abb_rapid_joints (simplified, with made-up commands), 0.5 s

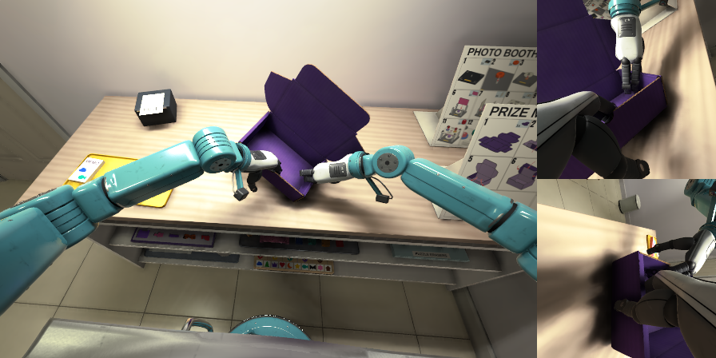R joints 56 39 -67 87 86 -37 -85, 553 -107 35, 56 14 -82, -21 98 3, 0, tips 31 64 118, 17 76 125, 4 75 125. L joints 54 29 -64 102 41 -61 15, 501 45 60, 5 1 -100, -67 74 -2, 49, tips 15 -15 125, 21 -79 126, 4 -79 126. Torso joints 279. Base. Head 5 54. Camera 152 6 564, 58 5 -81, 8 -100 0
T_ROB_R: MoveAbsJ [55.7,38.6,-67.5,87.4,85.5,-37.3,-84.8], v10, fine, tool0;
T_ROB_R: g_MoveTo 0.0;
T_ROB_R: Set_thumb [30.7,64.0,117.6];
T_ROB_R: Set_index [17.2,75.8,124.7];
T_ROB_R: Set_middle [3.8,75.5,125.0];
T_ROB_L: MoveAbsJ [54.1,29.0,-64.0,102.0,41.1,-61.1,15.1], v10, fine, tool0;
T_ROB_L: g_MoveTo 49.5;
T_ROB_L: Set_thumb [14.9,-14.7,124.7];
T_ROB_L: Set_index [21.0,-79.0,125.7];
T_ROB_L: Set_middle [3.7,-79.3,125.5];
Set_torso [279.0];
Set_base [0.0,0.0,0.0];
Set_head [4.5,54.3];

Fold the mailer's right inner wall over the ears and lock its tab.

T_ROB_R: MoveAbsJ [65.1,31.4,-70.8,76.5,90.4,-56.2,-97.0], v100, fine, tool0;
T_ROB_R: Set_thumb [20.5,82.5,105.8];
T_ROB_R: Set_index [20.3,57.4,121.2];
T_ROB_R: Set_middle [3.9,75.6,125.0];
T_ROB_L: MoveAbsJ [49.6,26.8,-63.7,105.8,29.6,-68.9,29.9], v60, fine, tool0;
T_ROB_L: g_MoveTo 49.7;
T_ROB_L: Set_thumb [14.9,-14.5,124.7];
T_ROB_L: Set_index [21.2,-79.4,125.7];
T_ROB_L: Set_middle [3.7,-78.8,125.6];
Set_head [4.5,54.4];
